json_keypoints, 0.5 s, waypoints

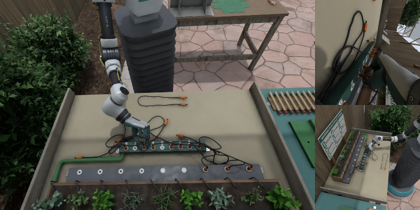R 614 -233 57, 81 -13 -57, 15 99 -1, 3, tips 14 32 124, 17 56 126, 7 45 64, -11 43 56, -22 42 51. Base. Camera 893 -241 758, -54 16 -83, 35 94 -4
{"arm": {"points": [516.4, -217.8, 125.1, 612.2, -244.8, 57.2, 615.7, -222.0, 56.9], "thumb": [14.5, 32.2, 124.2], "index": [17.1, 55.9, 126.1], "middle": [6.6, 44.6, 63.6], "ring": [-10.5, 42.7, 56.4], "little": [-22.0, 41.9, 51.4]}, "base": [0.0, 0.0, 0.000]}

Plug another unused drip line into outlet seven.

{"arm": {"points": [515.6, -219.2, 118.9, 611.4, -245.2, 50.8, 614.4, -225.4, 50.5], "thumb": [17.9, 48.0, 119.3], "index": [19.1, 39.9, 119.6], "middle": [6.6, 44.6, 63.0], "ring": [-10.7, 42.9, 56.2], "little": [-21.6, 42.0, 51.4]}, "base": [0.1, 0.1, 0.000]}
